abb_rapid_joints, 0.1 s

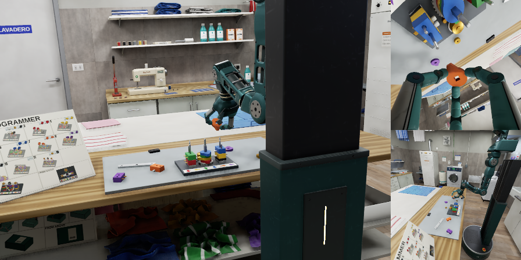R joints -11 -2 121 -15 -111 -18, 465 36 175, 72 7 -69, 60 43 67, 37, tips 0 -26 151, 25 14 152, -22 13 151. Torso joints 834. Base. Camera -816 482 473, 94 -26 -23, -28 -96 -5
MoveAbsJ [-10.7,-2.3,121.4,-15.5,-111.4,-17.8], vmax, fine, tool0;
g_MoveTo 37.3;
Set_thumb [0.0,-26.2,151.3];
Set_index [24.9,14.4,151.7];
Set_middle [-22.5,13.0,151.4];
Set_torso [834.2];
Set_base [0.0,0.0,0.0];

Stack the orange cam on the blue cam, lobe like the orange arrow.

MoveAbsJ [-18.2,-1.6,120.6,-29.4,-112.0,-36.7], vmax, fine, tool0;
g_MoveTo 22.4;
Set_thumb [0.0,-11.2,145.3];
Set_index [2.9,0.4,140.7];
Set_middle [-2.0,4.0,142.4];
